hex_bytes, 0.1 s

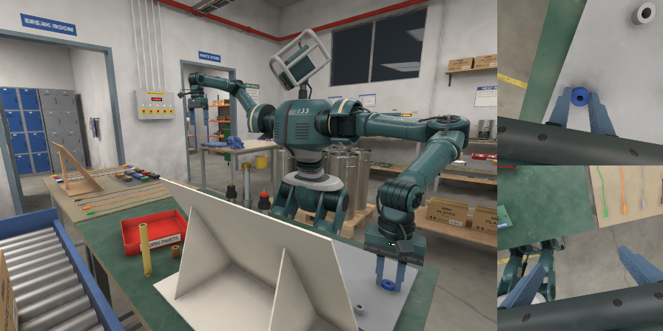R -251 32 1217, 0 100 0, -72 0 70, 110. L 315 379 481, 0 100 0, -83 -1 56, 26. Base. Camera 395, 0 20 98, 100 2 0

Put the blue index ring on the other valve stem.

80080080080080080000079C8DA7BE800800800CF3800800800
